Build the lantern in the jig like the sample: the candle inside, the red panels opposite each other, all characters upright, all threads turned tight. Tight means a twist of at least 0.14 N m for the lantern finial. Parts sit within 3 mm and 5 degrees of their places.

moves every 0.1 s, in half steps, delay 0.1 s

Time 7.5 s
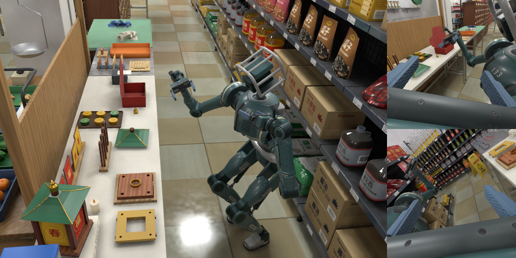C532 R495722686525507403411541480110e516783752 L570697601442507581578532554110e619765544

hold
R500496500 L500496500
R500488500e500488500 L500488500e500488500
R500478500e502478500 L500478500e500478502
R500468500e502468500 L500470500e498470502
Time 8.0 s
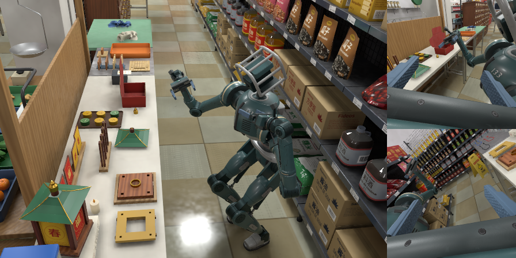C532 R495720686525507403411541480110e516782752 L570695601442507581578532554110e620764544

R500460500e500460500 L500460500e500460500
R500450500e496452501 L500450500e503448496
R500450500e494452501 L500450500e505448497
R500456500e498456500 L500456500e502454498
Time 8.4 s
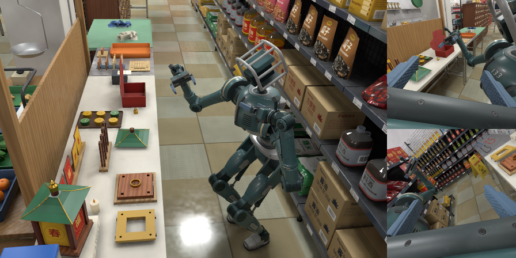C532 R495710686525507403411541480110e516773752 L570686601442507581578532554110e620755544

R500460500e500460500 L500460500e500460500
R500460500e500460500 L500460500e498460500
R500458500e500460500 L500458500e500458500
R500462500e502460500 L500460500e500460500
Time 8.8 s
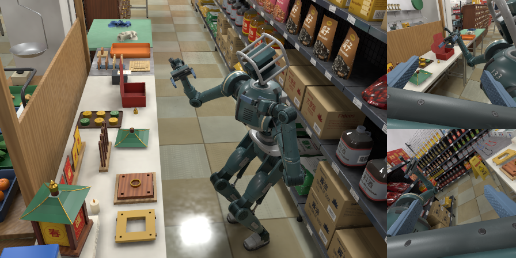C532 R495701686525507403411541480110e515764752 L570676601442507581578532553110e620745543

R500462500e500462500 L500462500e500462500
R500462500e500462500 L500462500e500462500
R500464500e502462500 L500464500e498464502
R500462500e502462498 L500462500e498462502
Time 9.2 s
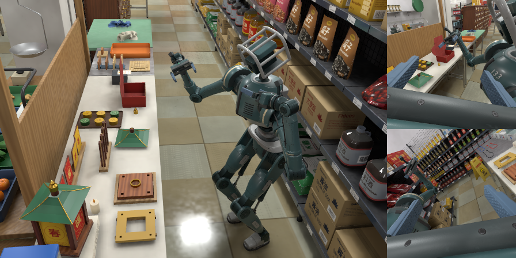C532 R495692686525507403411541480110e515755752 L570668601442507581578532554110e620736543

R500458500e498458498 L500458500e500458500
R500458500e498458500 L500458500e500458500
R500462500e502460500 L500462500e500462500
R500460500e502460500 L500460500e500460500
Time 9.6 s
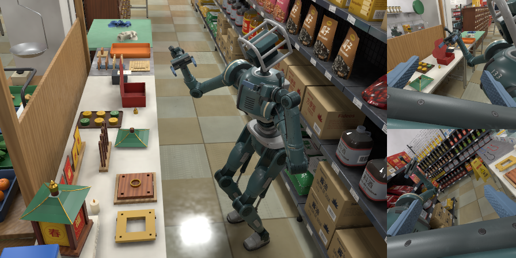C532 R495683686525507403411541480110e515746752 L570659601442507581578532554110e620727543

R500458500e500458500 L500458500e500458500
R500458500e500458500 L500458500e500458500
R500464500e502462500 L500464500e498466502
R500474500e506470499 L500474500e495476505
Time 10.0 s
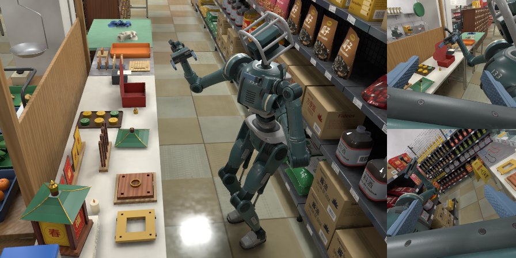C532 R495674686525507403411541480110e515737752 L570650601442507581578532554110e620718543

R500484500e506482499 L500486500e495488503
hold
hold
hold
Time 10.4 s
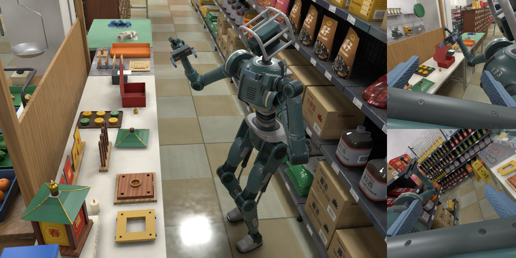C532 R495672686525507403411541480110e516733752 L570647601442507581578531554110e619715544

hold
L500498500
Re502496511
Re510484541
Re518472565
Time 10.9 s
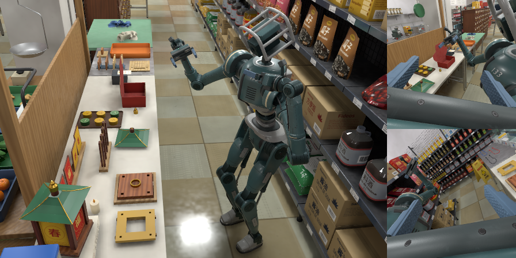C532 R495671686525507403411541480110e516732752 L570647601442507581578532554110e619715544

Re521466569
Re522460567
Re522456563
R498500500e522452557
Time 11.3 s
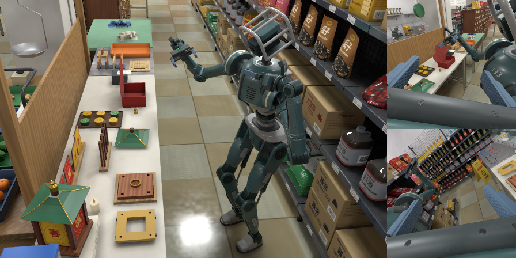C532 R495671686525507403411540480110e521725767 L570647601442507581578532554110e619715544

Re521450551
Re521446549
Re516462534
hold
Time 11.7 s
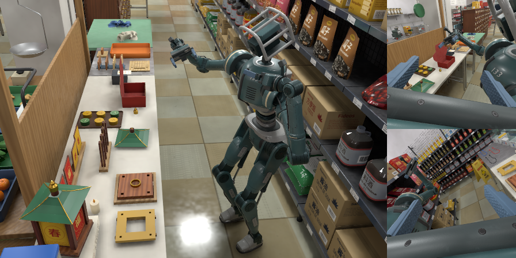C532 R495672686525507403411540480110e525714778 L570647601442507581578532554110e619715544

hold
hold
B503498504
B510495513
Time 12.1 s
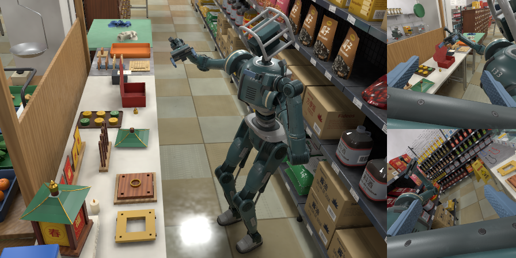C532 R495671686525507403411540480110e526712780 L570647601442507581578532554110e619715544

B519490525
B528486537
B536482548
B543478557
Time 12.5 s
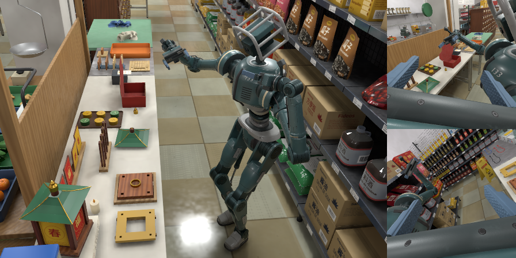C532 R484671677534507406413540472110e510712775 L567647599435507575573532560110e620715546

B549476564
B554474570
B557473573
B558473576
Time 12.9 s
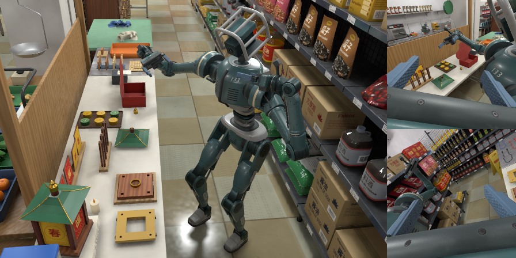C532 R461672653552507415420540455110e469712756 L557647593421507561560532574110e621715552

B559473577
B557473575
B554474571
B549477564
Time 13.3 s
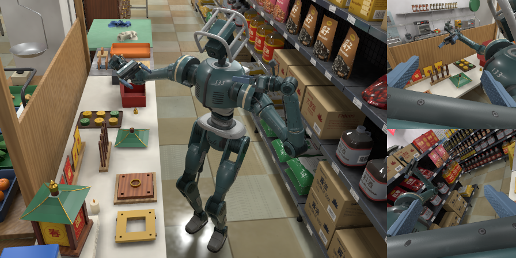C532 R441672621570507429433540438110e426712722 L549647585409507541541531586110e620715559

B544479558
B537482549
B529486538
B520489527
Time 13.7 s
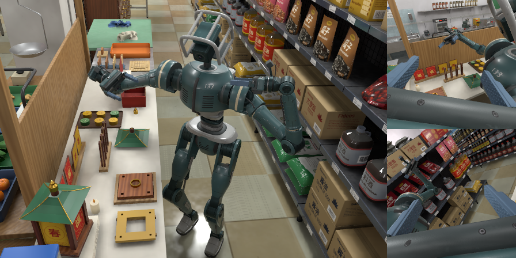C532 R432672595581507442444540427110e398712690 L544647577403507525526531591110e619715565

B511494516
hold
hold
hold
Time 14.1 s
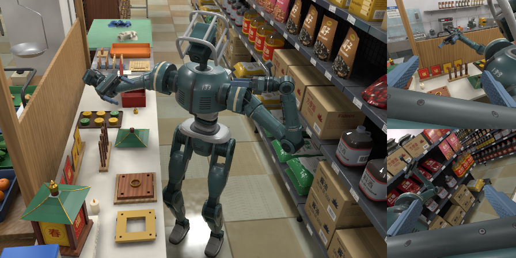C532 R431672588583507445447540425110e391712679 L544647575403507521522531592110e619715566

hold
hold
hold
hold
Re498490508
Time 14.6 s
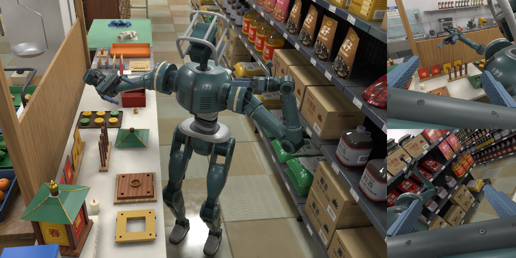C532 R431671589583507445447540425110e391712679 L544647576403507521522532592110e619715566

Re494468521
Re492448533
Re494444533
Re496446530
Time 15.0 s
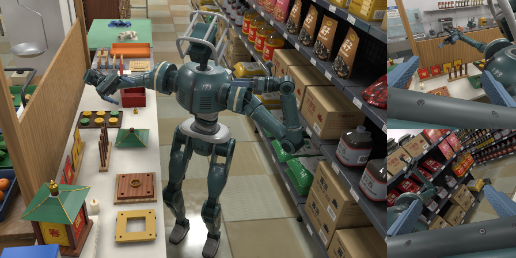C532 R431671589583507445447540425110e390706683 L544647576403507521522532592110e619715566

Re498452522
R498500500e500460522
Re501464518
hold
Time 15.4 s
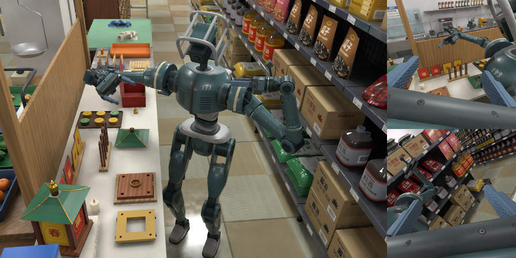C532 R431671589583507445447540425110e390695689 L544647576403507521522532592110e619715566

Re502480511
R498502500500502500500e500480510
Re502474511 Le502500500
hold
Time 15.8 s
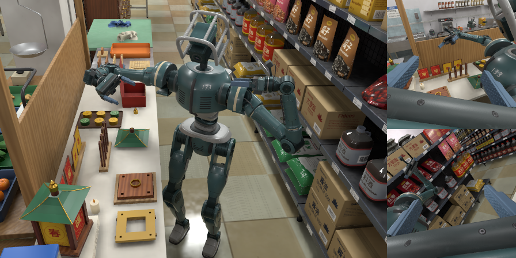C532 R431672589583507445447540425110e390691691 L544647575403507521522531592110e618715566

Re499490504
hold
Re501486504 Le498502498
hold
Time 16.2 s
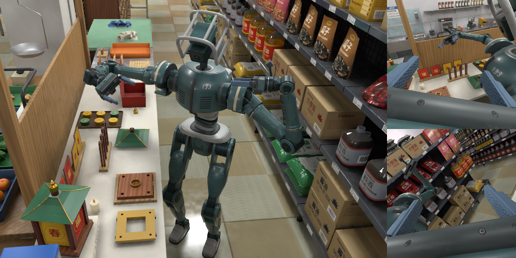C532 R431671589583507445447540425110e390688692 L544647576403507521522532592110e618715566

hold
R498500500500500498500e502490502 Le502500500
Re502490500
hold
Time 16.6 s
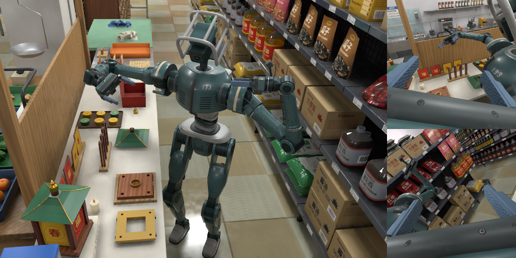C532 R431672589583507445447540425110e390686692 L544647576403507521522532592110e618715566

Re502490502 Le502500500
hold
hold
Re502490502 Le500498500
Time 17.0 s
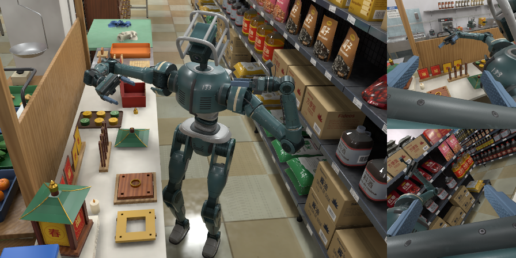C532 R431671589583507445447540425110e390685693 L544647576403507521522532592110e619715566

hold
hold
hold
hold
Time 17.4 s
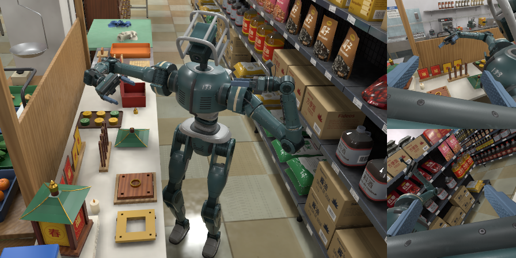C532 R431671589583507445447540425110e391684693 L544647576403507521522532592110e619715566

R496514491502504502460
R492530478505510505460
R487550463510518510461
R481566451514524513500
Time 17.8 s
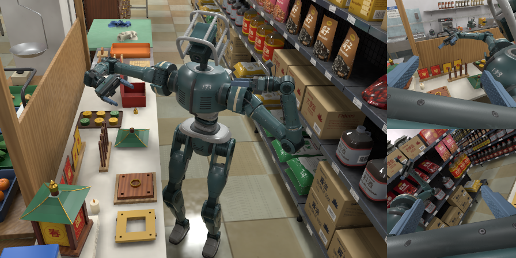C532 R430675586581510442444541428096e391684692 L544647576403507521522532592110e619715566

R476576446516528513500
R474582444515530515500
R475580442515530515500
R475582442517530516500e494484470
